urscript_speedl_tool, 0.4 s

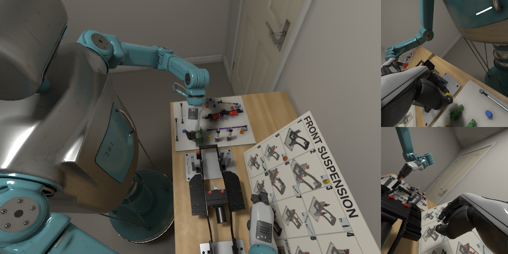R 151 596 121, 15 84 52, 24 -54 80, 12, tips 15 33 124, 21 60 125, 4 60 125. L -31 650 394, 0 100 -1, 10 1 99, 0, tips 15 -36 124, 16 -58 126, 7 -44 65. Base. Camera 732, -5 83 55, 100 6 0

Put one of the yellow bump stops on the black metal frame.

speedl(in_tool([0.000, 0.000, 0.000, 0.00, 0.00, 0.00]), a=5) # right
rq_move(223) # right
set_thumb([0.000, 0.000, 0.000]) # right
set_index([0.000, 0.000, 0.000]) # right
set_middle([0.000, 0.000, 0.000]) # right
speedl(in_tool([-0.088, -0.077, -0.054, 0.02, 0.00, -0.70]), a=5) # left
rq_move(255) # left
set_thumb([0.000, 0.000, 0.000]) # left
set_index([0.000, 0.000, 0.000]) # left
set_middle([0.000, -0.003, -0.003]) # left
set_base([0.000, 0.000, 0.000])
